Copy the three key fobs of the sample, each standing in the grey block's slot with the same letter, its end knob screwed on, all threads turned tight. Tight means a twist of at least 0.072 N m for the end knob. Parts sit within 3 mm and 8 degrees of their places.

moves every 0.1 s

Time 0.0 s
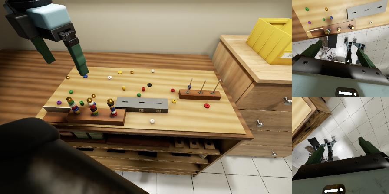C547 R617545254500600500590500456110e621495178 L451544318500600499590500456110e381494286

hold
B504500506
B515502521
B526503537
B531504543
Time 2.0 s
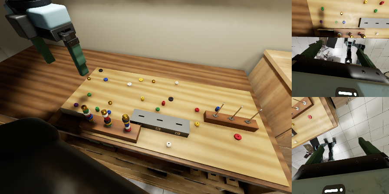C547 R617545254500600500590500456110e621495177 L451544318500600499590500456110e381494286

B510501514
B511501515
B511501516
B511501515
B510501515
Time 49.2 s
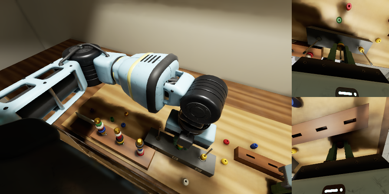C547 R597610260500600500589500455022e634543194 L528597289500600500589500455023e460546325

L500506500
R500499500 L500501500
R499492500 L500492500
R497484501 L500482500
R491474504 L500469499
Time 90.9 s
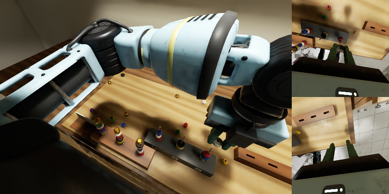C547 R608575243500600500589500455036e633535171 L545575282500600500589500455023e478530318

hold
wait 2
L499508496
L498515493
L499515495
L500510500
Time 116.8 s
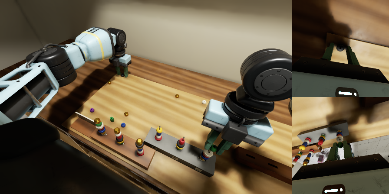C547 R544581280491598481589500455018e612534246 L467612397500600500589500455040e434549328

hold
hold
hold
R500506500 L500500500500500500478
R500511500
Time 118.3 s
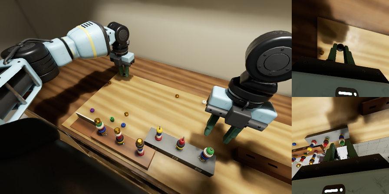C547 R548576289492598484589500455036e611532247 L474602383500600501589501455021e422546327

R517504545504500498500 L521480452
R518510546505500497500 L523481452
R518515546506500497500e488503511 L523482451
R518518546506499497500e487503511 L522482451
R518519546507499496500 L522482451e499493500
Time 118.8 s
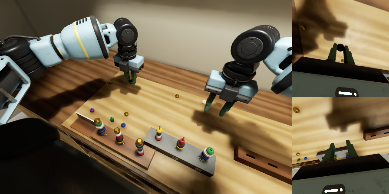C547 R556582311496600492589500455036e604533254 L484593360500600501589500455021e415543325

R518520546507500496500 L523483450e506492502
R518522545507500497500 L523484450e510492503
R517523543506500497500 L524485451
R516523540506500497500 L523485451
R514521536505500497500 L523484450500500500500
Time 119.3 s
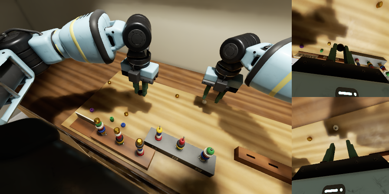C547 R566593337502600503589500455036e593538262 L497583330500600500589500455021e420539327

R510518527504500498500 L523485450
R507514519 L524486450
R504510512 L523487452e531489503
R502507507501500499500 L520489456
R501504503 L516492464
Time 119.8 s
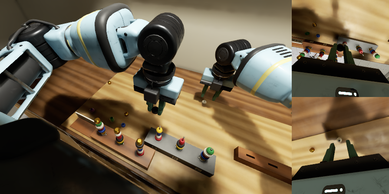C547 R569600345503600506589500455036e584542266 L509576305500600501589500455021e435534329

L512495474
L508498484
L505501491
L502501496
L501501499
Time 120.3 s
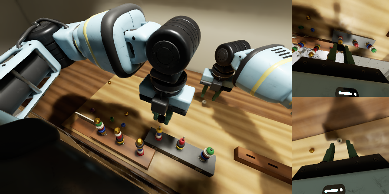C547 R569600345503600506589500455036e584542266 L512575299500600500589500455021e442533329

L500501500
hold
hold
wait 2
R499509501 L499507496
R498518503 L498514493
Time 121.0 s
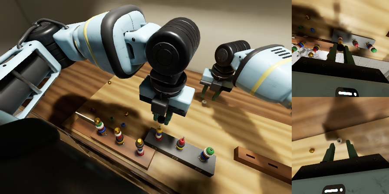C547 R569601345503600506589500455036e583543266 L512577298500600500589500455021e442534329

R498521502 L498515495
R500518501 L499510500
R500514500 L501507502
R500509500 L501507503
R500504500 L500506502
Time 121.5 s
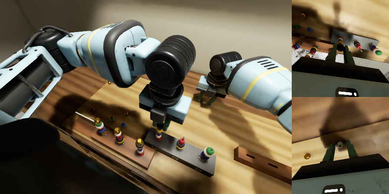C547 R568610346503600506589500455036e581548267 L512583297500600500589500455021e442537329

L500504500
hold
hold
hold
R500500500500500500478 L500505500
L500510500500500500514
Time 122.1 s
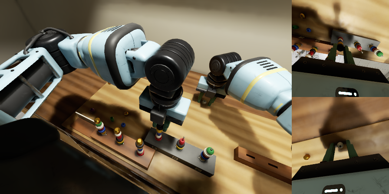C547 R568610345503600506589500455031e581548267 L512584297500600500589500455021e442538329

L500508500
hold
L500492500
R500498500500500500493 L499484502
R498492498500500500504 L494479508500497500500
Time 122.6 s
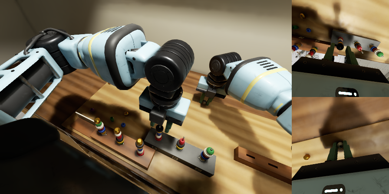C547 R568610345503600506589500455018e581548267 L512583298500600500589500455035e442538329

R496486494e510489497 L487480517500493500500
R489480486 L478486529500489500500
R482476476 L471494538500486500500e460495497
R476474468 L468501543500485500500
R473472462 L467505544500484500500
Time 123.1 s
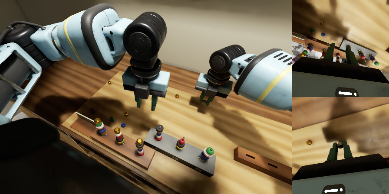C547 R562601338504600507589500455018e592541262 L501577312500600500596500472035e425535328

R471473460e520484488 L467508544500484500500
R471475460499500501500e516484489 L468510543500484500500
R471476459e511485492 L468512543500484500500
R470476459 L468513543500484500500
R470477458 L468514542500484501500
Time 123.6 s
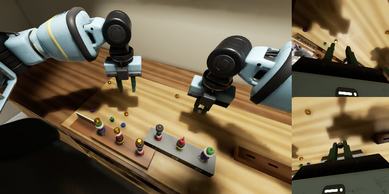C547 R547587316503600507589500455018e600533257 L484582335501600500600499502035e407539323

R469478459 L469514543501485501500
R470480460e498486499 L469515543501485500500e487502494
R472482463 L469516542500484500500e488502494
R478486470 L469517542500484500500e491504495
R484492478 L470518541501485500500e496505498
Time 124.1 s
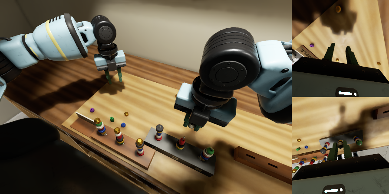C547 R532576293504600507589500455018e599526257 L465592361500600499594500534035e400541320

R489497486 L472518540501486500500
R493499492 L474517536500487500500
R497500497 L479514528500489500500
R499501499 L486511521501492500500
L493509512501496500500
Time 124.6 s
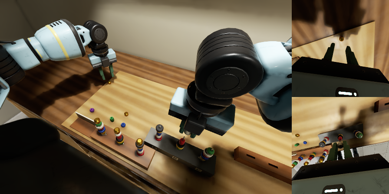C547 R528575289503600506589500455018e598525257 L452600378500600499584500554035e401544320

L496506507501498500500
L498503503
L500501501
hold
hold
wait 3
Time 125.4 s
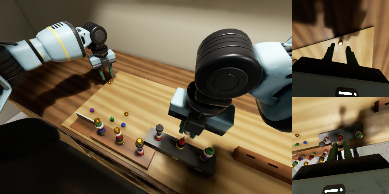C547 R528575289503600506589500455018e598526257 L451602380500600500584500555035e402545320

R498505498 L500509500
R496510497 L501518501
R497511498 L501521501
R500509501 L500518501
R502508502 L499514500
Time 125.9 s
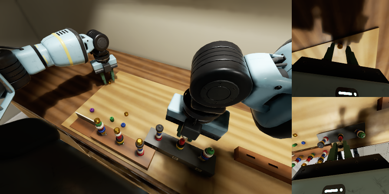C547 R527579288503600506589500455018e598528258 L451609380500600500584500555035e403548320

R502507502 L500509500
R501505501
R500503500
R500502500
hold
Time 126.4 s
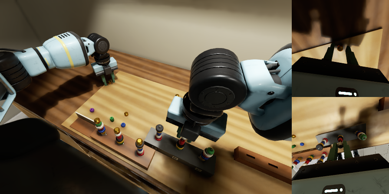C547 R528581289503600506589500455018e598529258 L451612380500600500584500555035e403549320

hold
hold
R500506500 L500500500500500500464
R500511500
R500511500
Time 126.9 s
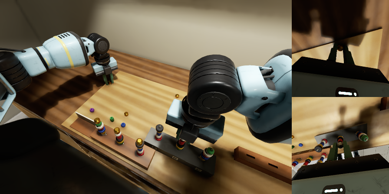C547 R528584289503600506589500455018e598531258 L451612380500600500584500555017e403549320

R500507500501500500518
hold
R500500500500500500500 L501499500
R500493500 L502493498
R500485500 L504485495e498491500
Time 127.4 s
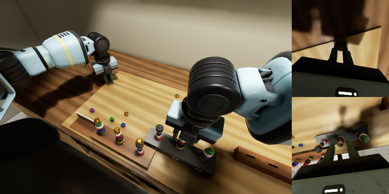C547 R528584289503600506589500455036e598531258 L452610379500600500584500555016e403548320

R501480499 L512480485
R504480497 L521477475
R514484493 L527478467
R526487488 L531479463499500500500
R536491482499500501500e531496473 L534481461
